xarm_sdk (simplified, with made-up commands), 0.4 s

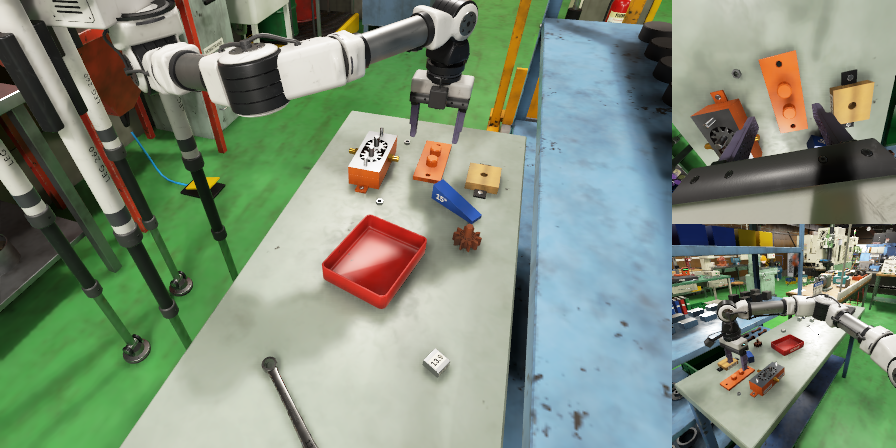R 805 70 76, -1 -1 -100, 100 -9 -1, 76. Base. Camera 820 -701 536, -21 69 -69, 96 26 -4
arm.set_servo_cartesian([804.9, 70.5, 76.4, -179.4, 0.4, 85.0])
arm.set_gripper_position(589)
base.move(0.0, 0.0, 0.0)

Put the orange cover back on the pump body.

arm.set_servo_cartesian([810.9, 73.8, 53.9, -179.8, 0.5, 85.0])
base.move(0.1, 0.0, 0.0)
